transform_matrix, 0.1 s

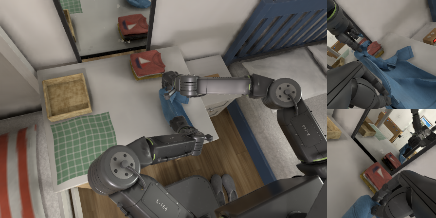R 626 76 996, 3 0 -100, 100 9 3, 1, tips 13 27 105, 22 40 105, 5 42 106, -9 36 47, -18 35 43. L 439 81 961, 2 -5 -100, -99 11 -3, 0, tips 12 -29 105, 14 -41 105, 5 -38 53, -8 -36 47, -18 -35 43. Base. Camera 265 346 1748, 32 -27 -91, -35 -92 15
right matrix: -0.092 0.995 0.034 0.626 0.996 0.092 -0.005 0.076 -0.008 0.034 -0.999 0.996; gripper: 0.001; thumb: 0.013 0.027 0.105; index: 0.022 0.040 0.105; middle: 0.005 0.042 0.106; ring: -0.009 0.036 0.047; little: -0.018 0.035 0.043
left matrix: -0.109 -0.994 0.021 0.439 -0.993 0.108 -0.055 0.081 0.052 -0.027 -0.998 0.961; gripper: 0.000; thumb: 0.012 -0.029 0.105; index: 0.014 -0.041 0.105; middle: 0.005 -0.038 0.053; ring: -0.008 -0.036 0.047; little: -0.018 -0.035 0.043
base: 0.000 0.000 0.000

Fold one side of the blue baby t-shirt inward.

right matrix: -0.101 0.994 0.040 0.626 0.995 0.100 0.021 0.101 0.017 0.042 -0.999 0.978; gripper: 0.000; thumb: 0.016 0.053 0.094; index: 0.015 0.029 0.099; middle: 0.004 0.030 0.098; ring: -0.009 0.035 0.047
left matrix: -0.109 -0.994 0.023 0.440 -0.993 0.108 -0.036 0.106 0.033 -0.027 -0.999 0.941; thumb: 0.015 -0.052 0.096; index: 0.019 -0.021 0.095; little: -0.018 -0.034 0.043
